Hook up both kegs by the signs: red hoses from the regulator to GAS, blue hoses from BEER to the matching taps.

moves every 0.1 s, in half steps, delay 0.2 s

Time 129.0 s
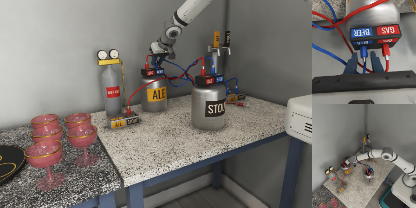C518 R500534524467570563412500453032e582445436

hold
hold
R509482485
R518464468
R528442450499500498500
R538432443496500495500
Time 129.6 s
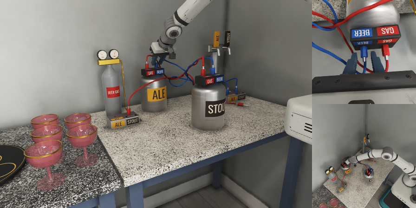C518 R501531521467570563412501453032e584442434

R550422445494498492500
R565420449492498486500
R586430457486496480500
R603450465482496475500
R616478476480494474500
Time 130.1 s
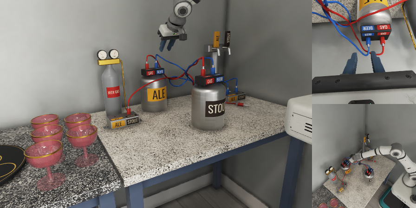C518 R515513508472576559413506451032e597425423

R622500484477494473500
R623522495475494474500
R621538500475494474500
R619552506475494474500
R613558508475494474500
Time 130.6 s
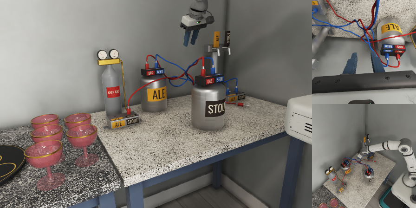C518 R545514505488590542418514445032e610417421

R604568512473494475500
R598576517473494475500
R590584519473492475500
R584588521474492477500
R580592521474492477500
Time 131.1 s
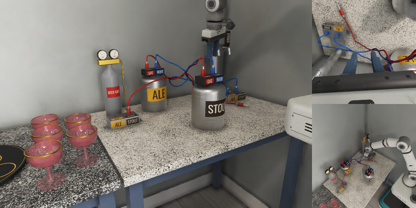C518 R571531508506598520425518436032e612422433

R575594521472492477500
R571596521472492477500
R571596521472492477500
R570598519474492477500
R565598517474492477500
